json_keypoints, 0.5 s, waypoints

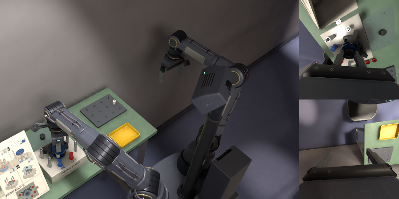R 396 -243 256, 0 0 -100, 0 100 0, 110. L 445 373 123, 0 -1 -100, 88 -48 0, 35. Base. Camera -464 889 1479, 46 -54 -71, -67 -73 12
{"right": {"points": [396.3, -242.5, 376.4, 396.0, -307.7, 256.5, 396.2, -177.7, 256.4]}, "left": {"points": [445.0, 373.7, 243.3, 468.8, 359.5, 123.3, 420.3, 386.4, 123.3]}, "base": [0.0, 0.0, 0.000]}

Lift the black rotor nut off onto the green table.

{"right": {"points": [396.2, -242.5, 376.5, 395.9, -307.7, 256.6, 396.1, -177.7, 256.4]}, "left": {"points": [445.1, 373.0, 242.5, 450.9, 364.7, 122.5, 438.4, 380.9, 122.5]}, "base": [0.0, -0.1, 0.000]}
